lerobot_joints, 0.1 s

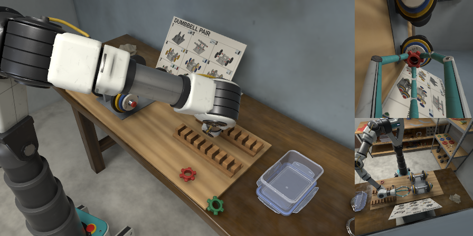R joints 55 54 -108 71 23 56 65, 590 -184 94, 34 93 -16, 55 -6 84, 35, tips 0 -24 198, 21 12 199, -20 12 199. Torso joints 406. Base. Camera -289 -636 797, 68 32 -66, 42 -91 0
{"j1.pos": 54.5, "j2.pos": 54.0, "j3.pos": -107.8, "j4.pos": 70.6, "j5.pos": 23.3, "j6.pos": 55.7, "j7.pos": 64.5, "grip.pos": 20, "thumb_x.pos": 0.0, "thumb_y.pos": -24.1, "thumb_z.pos": 198.4, "index_x.pos": 21.5, "index_y.pos": 11.5, "index_z.pos": 198.5, "middle_x.pos": -19.9, "middle_y.pos": 11.6, "middle_z.pos": 198.5, "t1.pos": 406.1, "forward.pos": 0.0, "left.pos": 0.0, "turn_left.pos": 0.0}

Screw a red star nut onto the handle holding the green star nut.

{"j1.pos": 60.5, "j2.pos": 53.9, "j3.pos": -116.8, "j4.pos": 73.2, "j5.pos": 29.6, "j6.pos": 54.9, "j7.pos": 98.9, "grip.pos": 11, "thumb_x.pos": 0.0, "thumb_y.pos": -11.5, "thumb_z.pos": 194.9, "index_x.pos": 5.5, "index_y.pos": 2.6, "index_z.pos": 194.0, "middle_x.pos": -5.6, "middle_y.pos": 1.7, "middle_z.pos": 193.3, "t1.pos": 405.2, "forward.pos": 0.0, "left.pos": 0.0, "turn_left.pos": 0.0}
